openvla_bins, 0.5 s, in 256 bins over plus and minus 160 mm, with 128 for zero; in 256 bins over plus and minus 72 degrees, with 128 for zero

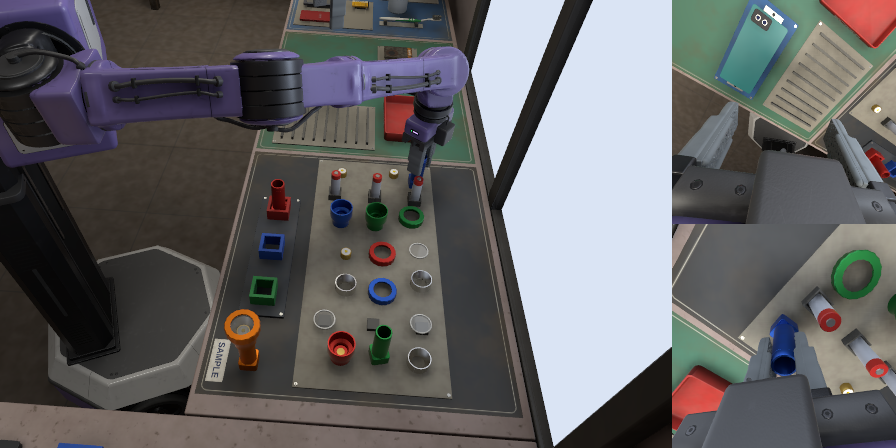R 167 -121 996, -4 65 75, -64 56 -53, 24. L -17 -446 1040, -4 66 75, 35 72 -60, 94. Base. Camera 722, 4 -66 -75

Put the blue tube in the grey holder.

120 109 95 128 128 129 44 128 128 128 128 128 128 255 128 128 128
